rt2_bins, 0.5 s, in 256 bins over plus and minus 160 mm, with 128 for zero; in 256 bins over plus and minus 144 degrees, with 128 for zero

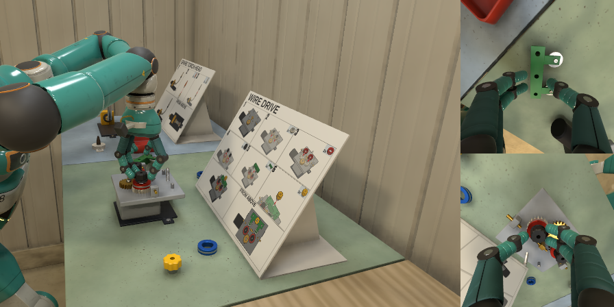R 464 14 114, -1 -1 -100, -98 18 0, 26, tips 0 -22 145, 12 21 147, -12 21 146. L 346 323 55, -1 1 -100, 97 -24 -1, 30, tips 0 24 145, 12 -23 146, -12 -23 147. Base. Camera 740 -747 444, -10 94 -33, 99 12 4

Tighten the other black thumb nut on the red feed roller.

0 128 128 128 128 128 166 202 128 128 128 128 128 128 128 128 128 128 128 128 128 128 128 195 128 128 128 128 128 128 128 128 128 128 128 128
